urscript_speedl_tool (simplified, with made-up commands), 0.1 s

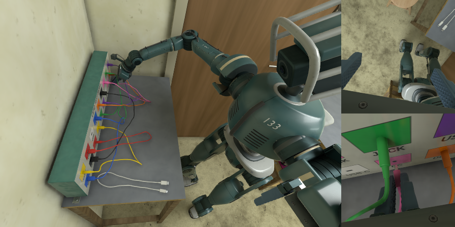R -227 676 757, -58 81 -6, -11 0 99, 10. L 230 296 12, 0 100 0, -35 0 94, 110. Base. Camera 740, 12 76 63, 99 -15 0

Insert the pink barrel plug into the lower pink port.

right: speedl(in_tool([0.023, -0.005, 0.020, 0.00, -0.05, 0.00]), a=5)
right: rq_move(254)
left: speedl(in_tool([0.000, 0.000, 0.000, 0.00, 0.00, 0.00]), a=5)
left: rq_move(0)
set_base([0.000, 0.000, 0.00])
